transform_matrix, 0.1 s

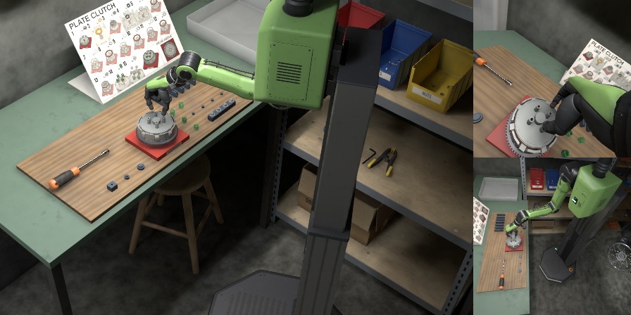R 478 -232 988, 3 8 -100, 93 -36 0, 20, tips 15 23 124, 15 71 126, 6 44 74, -10 40 66. Base. Camera -66 1304 2317, 13 -71 -69, -98 -21 4
matrix: 0.358 0.933 0.029 0.478 0.930 -0.359 0.081 -0.232 0.086 -0.002 -0.996 0.988; gripper: 0.020; thumb: 0.015 0.023 0.124; index: 0.015 0.071 0.126; middle: 0.006 0.044 0.074; ring: -0.010 0.040 0.066
base: 0.000 0.000 0.000

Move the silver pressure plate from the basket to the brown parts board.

matrix: 0.337 0.941 0.025 0.479 0.938 -0.338 0.079 -0.228 0.083 -0.004 -0.997 0.987; middle: 0.006 0.043 0.073
